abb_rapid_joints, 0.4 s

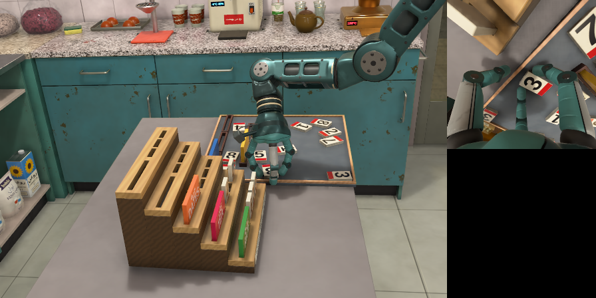R joints 4 24 60 41 -104 66, 473 51 25, -3 8 -100, 38 -92 -9, 46, tips 0 -31 153, 27 15 152, -27 15 152. Torso joints 834. Base. Camera 179 1066 644, 34 -82 -46, -93 -35 -6
MoveAbsJ [4.4,24.1,59.8,40.6,-104.0,65.8], vmax, fine, tool0;
g_MoveTo 45.6;
Set_thumb [0.0,-31.5,152.7];
Set_index [26.8,15.5,152.3];
Set_middle [-26.7,15.4,152.0];
Set_torso [833.5];
Set_base [0.0,0.0,0.0];

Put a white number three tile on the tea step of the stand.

MoveAbsJ [4.4,24.4,58.8,40.5,-103.4,65.4], vmax, fine, tool0;
g_MoveTo 39.1;
Set_thumb [0.0,-27.1,152.7];
Set_index [24.7,14.8,152.4];
Set_middle [-25.6,14.8,153.0];
